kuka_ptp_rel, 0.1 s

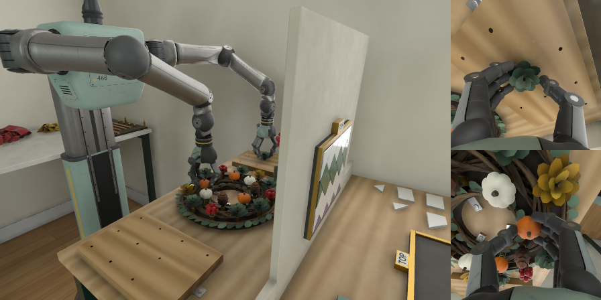R joints 90 -7 -116 84 -64 2 -8, 443 93 37, 0 0 -100, -98 -18 0, 36, tips 0 -22 143, 23 18 145, 0 31 147, -23 19 145. L joints 93 61 -123 81 -60 6 -23, 512 491 34, 0 -1 -100, 70 72 0, 50, tips 0 32 145, 23 -28 146, 0 -35 147, -23 -29 146. Torso joints 816. Base. Camera 946 -581 470, -49 80 -34, 85 53 0

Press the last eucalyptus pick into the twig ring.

R: PTP_REL {A1 0.25, A2 0.12, A3 0.22, A4 0.31, A5 -0.19, A6 0.09, A7 0.15}
R: GRIP(21.5)
L: PTP_REL {A1 0.02, A2 0.03, A3 0.00, A4 0.06, A5 -0.01, A6 -0.03, A7 0.02}
L: GRIP(33.5)
L: SET_thumb({thumb_x 0.0, thumb_y -2.3, thumb_z -1.4})
L: SET_index({index_x 0.0, index_y 1.5, index_z -0.4})
L: SET_middle({middle_x 0.0, middle_y 2.5, middle_z -0.8})
L: SET_ring({ring_x 0.0, ring_y 1.7, ring_z -0.6})
